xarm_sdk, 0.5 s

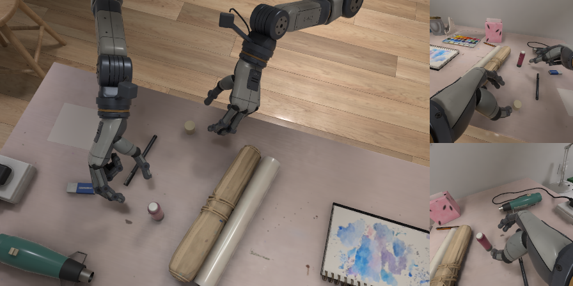R 646 -24 836, 38 64 -66, 86 -51 0, 52, tips 15 14 124, 24 80 125, 6 80 125, -10 40 66, -22 39 60. L 446 80 835, 32 -55 -77, -87 -49 -1, 52, tips 15 -13 124, 24 -80 125, 6 -80 125, -10 -40 66, -22 -39 60. Camera 794 177 1511, -39 -10 -92, -29 96 2
right.set_servo_cartesian([646.0, -24.2, 836.2, 180.0, -48.4, 59.5])
right.set_gripper_position(456)
right.move_thumb(15.1, 13.6, 124.2)
right.move_index(23.6, 80.1, 125.2)
right.move_middle(6.0, 80.1, 125.0)
right.move_ring(-9.7, 40.3, 66.0)
right.move_little(-21.6, 39.0, 59.7)
left.set_servo_cartesian([446.1, 80.0, 834.9, -179.2, -39.7, -60.9])
left.set_gripper_position(459)
left.move_thumb(15.2, -13.1, 124.1)
left.move_index(23.6, -80.1, 125.2)
left.move_middle(6.0, -79.9, 125.0)
left.move_ring(-9.7, -40.2, 66.2)
left.move_little(-21.6, -39.0, 59.7)

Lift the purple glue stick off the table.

right.set_servo_cartesian([648.4, -20.4, 829.8, 179.8, -48.3, 59.8])
right.set_gripper_position(455)
right.move_thumb(15.3, 13.3, 124.2)
right.move_index(23.6, 80.3, 125.2)
right.move_ring(-9.7, 40.3, 66.3)
right.move_little(-21.4, 39.0, 59.8)
left.set_servo_cartesian([447.2, 77.4, 827.2, -179.3, -39.7, -60.8])
left.set_gripper_position(462)
left.move_thumb(15.3, -13.7, 124.2)
left.move_index(23.6, -80.3, 125.2)
left.move_middle(6.8, -80.0, 124.9)
left.move_ring(-9.8, -40.3, 65.9)
left.move_little(-21.4, -39.0, 59.7)
